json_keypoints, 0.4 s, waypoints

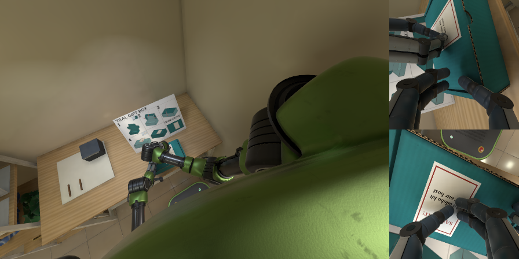R 421 -14 915, 0 0 -100, -43 91 0, 2, tips 0 -9 144, 12 10 146, -12 11 146. L 387 80 923, 66 -46 -59, -49 34 -80, 13, tips 0 15 145, 12 -15 146, -12 -15 147. Base. Camera 82 -33 1811, 40 -24 -89, -52 -86 0
{"right": {"points": [421.3, -13.7, 1035.1, 426.0, -23.8, 915.1, 416.5, -3.6, 915.1], "thumb": [0.0, -8.8, 144.4], "index": [11.5, 10.4, 146.3], "middle": [-11.5, 10.7, 145.9]}, "left": {"points": [307.5, 134.6, 994.5, 379.0, 85.2, 910.1, 394.8, 74.2, 936.3], "thumb": [0.0, 15.0, 145.0], "index": [11.5, -14.8, 146.2], "middle": [-11.5, -14.7, 146.6]}, "base": [0.0, 0.0, 0.000]}

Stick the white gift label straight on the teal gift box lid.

{"right": {"points": [467.2, -17.9, 1044.2, 473.4, -31.5, 924.2, 460.7, -4.3, 924.2], "thumb": [0.0, -15.7, 146.9], "index": [11.5, 11.0, 146.9], "middle": [-11.5, 13.2, 147.9]}, "left": {"points": [307.0, 135.6, 989.0, 375.3, 88.1, 899.4, 397.7, 72.5, 936.8], "thumb": [0.0, 29.1, 148.1], "index": [11.5, -14.1, 146.1], "middle": [-11.5, -14.8, 146.5]}, "base": [0.1, 0.0, 0.000]}
